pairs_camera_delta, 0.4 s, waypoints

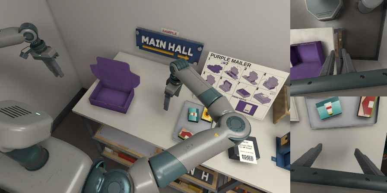R 149 26 1007, -2 61 79, -59 64 -50, 109. L -483 -124 1001, 17 64 75, -94 -13 32, 24. Base. Camera 924, 1 -61 -79

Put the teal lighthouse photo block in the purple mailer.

R: position x=+115 y=+35 z=+3 rotation rx=+0.4 ry=-14.8 rz=-19.9 | L: position x=+1 y=+1 z=+1 rotation rx=-0.1 ry=-0.4 rz=+0.2 | base forward=+0 left=+0 turn_left=+0.0
